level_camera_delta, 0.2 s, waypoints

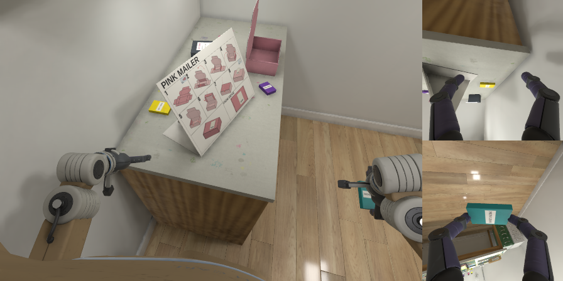R 433 536 223, 43 88 21, 13 -29 95, 68, tips 0 -49 146, 0 36 147. L -263 564 355, 0 79 62, -100 0 1, 108, tips 0 62 146, 0 -62 147. Base. Head 16 53. Camera 652, 0 80 60, 100 0 0

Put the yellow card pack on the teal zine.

R499500500500500500485t500518499i500474494 L499500500500500500501t500500500i500500500 B513529455 E499500
